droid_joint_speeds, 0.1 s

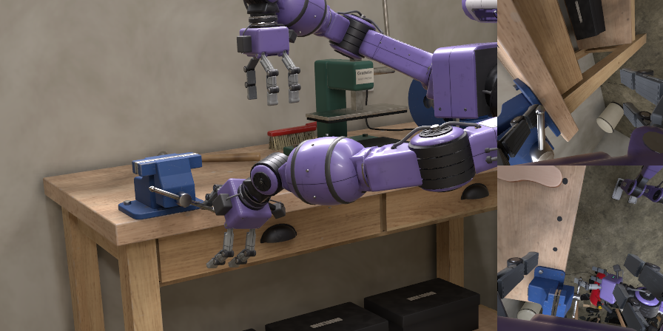R joints 34 110 23 95 110 -110 22, 484 -445 1105, 0 0 -100, 0 100 0, 128. L joints 113 14 -77 56 -89 33 -119, 669 -382 842, 20 -74 -64, 9 66 -75, 128. Torso joints 333. Camera 1346 1085 1315, -46 -87 -20, -88 48 -6

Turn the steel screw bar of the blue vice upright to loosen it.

[0.00, -0.01, 0.01, 0.00, -0.01, -0.01, 0.00, 0.00, -0.17, -0.39, 0.35, -0.94, 0.45, 0.15, -1.08, 0.00, 0.000]
